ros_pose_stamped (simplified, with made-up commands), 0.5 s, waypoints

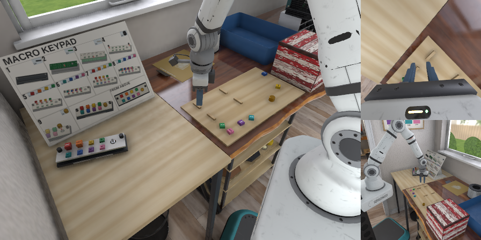R 464 -201 72, 1 0 -100, 41 -91 0, 28. Base. Camera 202 366 577, 37 -61 -70, -87 -49 -4
pose: {position: {x: 0.4641, y: -0.2013, z: 0.0715}, orientation: {x: 0.978, y: 0.210, z: 0.007, w: 0.000}}
gripper: {position: 0.0277}
base: {forward: 0.0000, left: 0.0000, turn_left: 0.000}

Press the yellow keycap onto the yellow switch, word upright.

pose: {position: {x: 0.3376, y: -0.3628, z: 0.0713}, orientation: {x: 0.993, y: 0.120, z: 0.005, w: 0.003}}
base: {forward: 0.0001, left: 0.0000, turn_left: 0.000}
